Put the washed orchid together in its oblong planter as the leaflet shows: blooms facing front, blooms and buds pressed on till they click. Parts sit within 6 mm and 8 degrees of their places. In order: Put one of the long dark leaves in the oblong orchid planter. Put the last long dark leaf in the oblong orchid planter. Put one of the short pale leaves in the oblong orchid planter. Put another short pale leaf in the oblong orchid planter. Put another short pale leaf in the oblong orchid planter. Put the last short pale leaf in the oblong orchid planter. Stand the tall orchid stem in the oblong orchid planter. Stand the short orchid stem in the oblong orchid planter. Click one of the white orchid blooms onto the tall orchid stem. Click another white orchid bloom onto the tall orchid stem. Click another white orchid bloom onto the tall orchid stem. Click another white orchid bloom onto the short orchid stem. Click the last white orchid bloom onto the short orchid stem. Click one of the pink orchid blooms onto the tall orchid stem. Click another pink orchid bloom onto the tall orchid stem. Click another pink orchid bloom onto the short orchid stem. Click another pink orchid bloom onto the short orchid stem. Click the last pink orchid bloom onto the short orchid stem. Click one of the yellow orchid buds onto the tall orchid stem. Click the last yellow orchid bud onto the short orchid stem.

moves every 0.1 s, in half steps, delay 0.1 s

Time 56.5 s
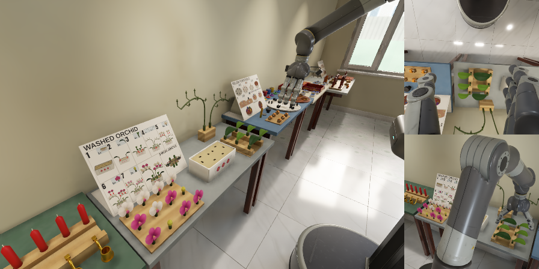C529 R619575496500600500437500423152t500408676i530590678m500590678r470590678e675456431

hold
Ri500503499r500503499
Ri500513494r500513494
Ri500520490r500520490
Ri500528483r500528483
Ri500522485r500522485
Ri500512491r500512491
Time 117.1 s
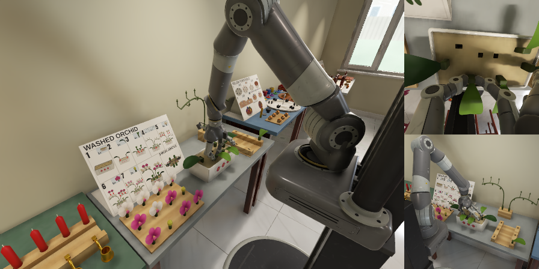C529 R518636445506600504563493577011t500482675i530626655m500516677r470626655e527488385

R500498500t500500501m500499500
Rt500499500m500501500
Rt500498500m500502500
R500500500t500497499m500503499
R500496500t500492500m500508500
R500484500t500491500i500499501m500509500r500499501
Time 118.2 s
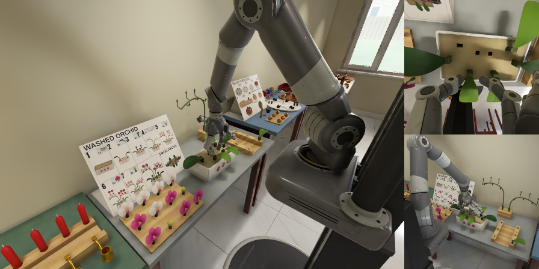C529 R519626447505600505561493579033t500471676i530625656m500527678r470625656e531484380

R546470563504474502500
R564466578507464503500
R576472585507460503500
R580482580507460503500
R575492569508462505500e552486558
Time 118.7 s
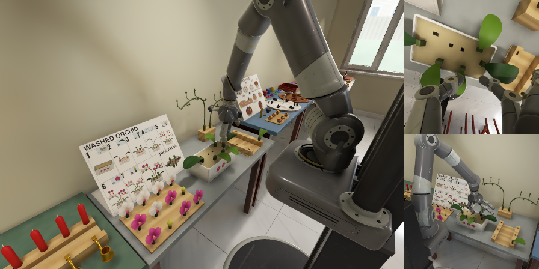C529 R534619466501599510535490593033t500470676i530625656m500527678r470625657e543477392

R572498559508464505500e546492552
R567502555505466504500e543498551
R565508552505468504500e536506551
R565514549505468504500e535508554
R562516549505468504500
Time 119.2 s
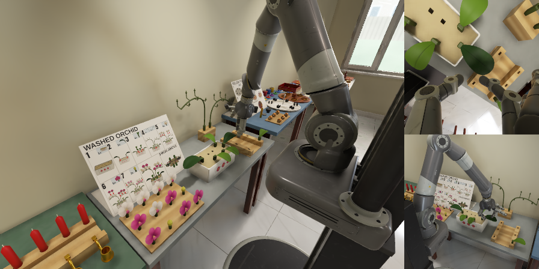C529 R553619483492599514502486599033t500470676i530625656m500527678r470625657e556476407

R564518550503470505500
R564520550503470505500
R562524549503468505500
R566526551502464508500
R571530555502462508500
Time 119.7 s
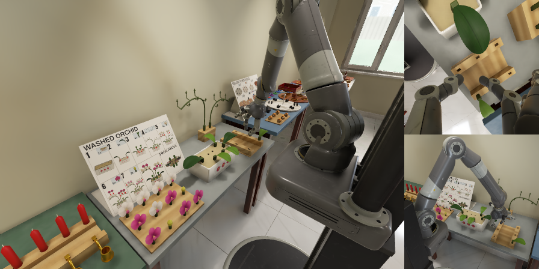C529 R571625496484598512472484595033t500470676i530625656m500527678r470625657e569480424

R579534560502458508500
R580538561501454509500
R572538557501454509500
R559532546500460507500
R539522533500470504500
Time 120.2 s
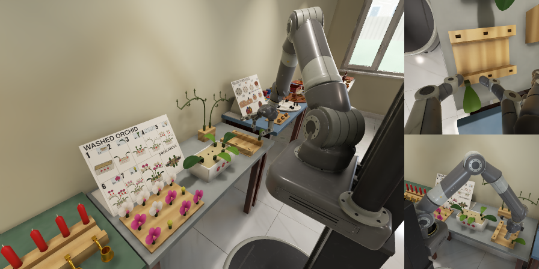C529 R591635512473596503437480575033t500470676i530625656m500527678r470625657e588494445

R523514519502480503500
R512506509501490502500
hold
R498500501
hold
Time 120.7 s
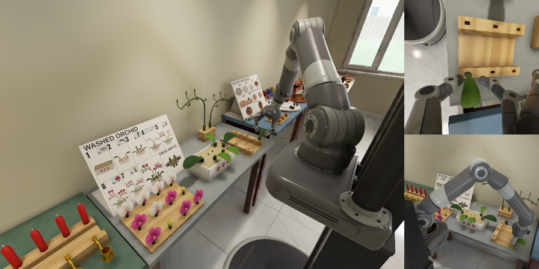C529 R595638516470596499428478565033t500470676i530625656m500527678r470625657e595501450

hold
R500510500t500505500m500495500
R499522498e497514511
R500532500t500505500m500495500e497520514
R500532500t500505500m500495500
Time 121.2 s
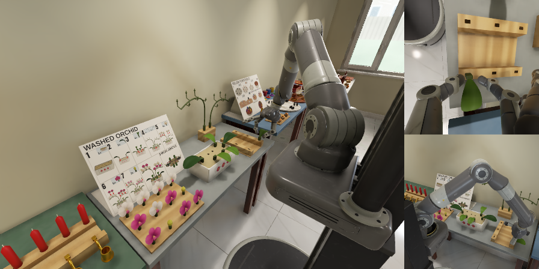C529 R595641516470596499428478566026t500474676i530625656m500523678r470625657e595503452

R500526500t500505500m500495500
R500516500t500505500m500495500
R499510498t500505500m500495500
Rt500499500m500495500
Rt500510496i500497503m500483493r500497503
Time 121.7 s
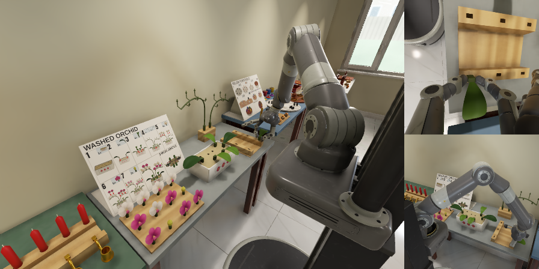C529 R595646516471596499428478566015t500479676i530625656m500518679r470625657e595506454

Rt500521491i500495505m500468483r500493506
Rt500530485i500493506m500457473r500493506
Ri500492506m500459474r500492506
R498498501t500530485i500492506m500458474r500492506
R498482501t500529486i500492506r500492506
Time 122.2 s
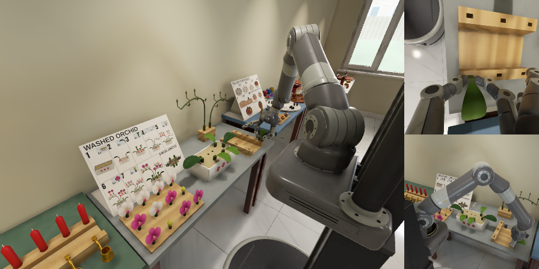C529 R595647516471596499428479566011t500481675i530616664m500515677r470616664e595507454

R500466500i500492505r500492505
R499454498i500492505r500492505
R496450498501498502500i500492505r500492505
R487460489498490501500i500492505r500492505
R476470477498480501500i500492505r500493504
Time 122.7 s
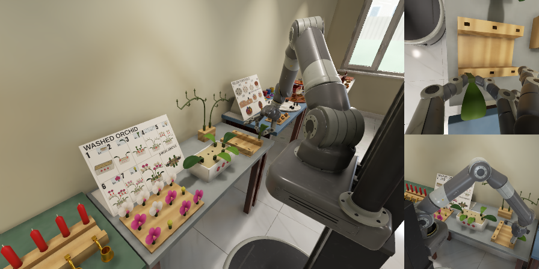C529 R595636515470596499427478564011t500481675i530605671m500515677r470604672e594501450

R453470458498468501500
R434462437497458499500
R422460426498456497500
R414462421499456498500r500498501
R413464419497456499500e457460453
